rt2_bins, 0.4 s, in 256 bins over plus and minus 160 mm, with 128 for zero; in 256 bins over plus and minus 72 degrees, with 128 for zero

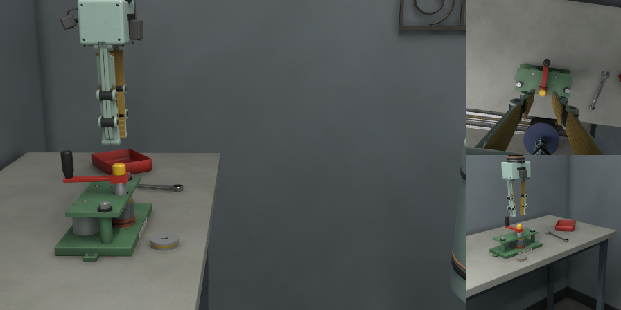R 567 -648 210, 0 0 -100, -82 -57 0, 48. Base. Camera 1315 198 440, -78 -58 -25, -60 80 0

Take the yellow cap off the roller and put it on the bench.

0 126 132 96 128 128 129 185 128 128 128
